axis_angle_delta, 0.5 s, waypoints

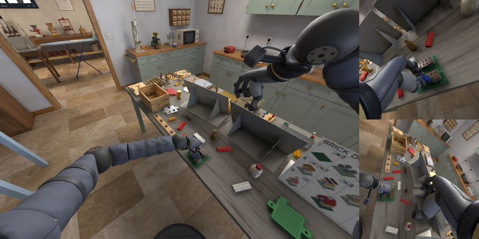R 460 -205 478, 0 0 -100, 99 13 0, 26, tips 16 18 107, 16 76 108, 6 43 74, -10 40 66, -21 39 60. L 524 -85 73, 1 -2 -100, -69 73 -2, 10, tips 14 -33 124, 24 -57 126, 6 -60 125, -10 -43 56, -22 -42 51. Base. Head 0 43. Camera 133 0 709, 73 0 -68, 0 -100 0

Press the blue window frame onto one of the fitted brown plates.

right position: 0.1 0.0 0.0; gripper: 2.6; thumb: 0.1 0.0 0.0; middle: 0.0 0.0 0.0; ring: 0.0 0.0 0.0; little: 0.0 0.0 0.0
left position: 0.0 0.1 0.3; rotation: 0.57 0.46 0.68 0.1; gripper: 1.7; thumb: 0.0 0.4 0.0; index: 0.0 -0.5 0.0; middle: 0.0 -0.4 0.0; ring: 0.0 0.0 0.0; little: 0.0 0.0 0.0
base: 0.0 0.0 0.0
head: 0.1 0.0
